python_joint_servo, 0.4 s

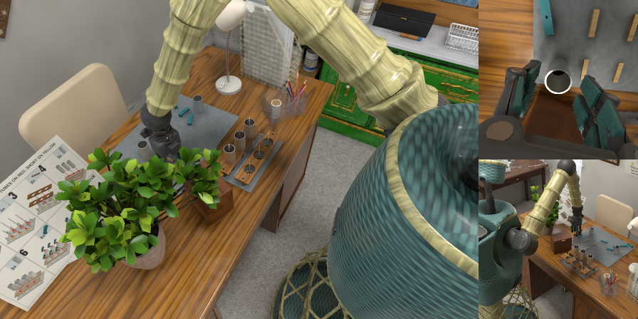R joints 132 0 7 105 -11 -27 36, 725 -158 111, 0 0 -100, -37 -93 0, 58. Torso joints 646. Base. Camera 296 335 942, 21 -56 -80, -95 -32 -3
arm.servo_j([2.302, -0.004, 0.122, 1.840, -0.192, -0.475, 0.635])
arm.gripper.move(0.058)
torso.move(0.646)
base.move(0.000, 0.000, 0.000)

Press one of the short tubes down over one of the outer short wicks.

arm.servo_j([2.259, -0.013, 0.116, 1.833, -0.191, -0.437, 0.635])
base.move(0.000, 0.000, -0.001)
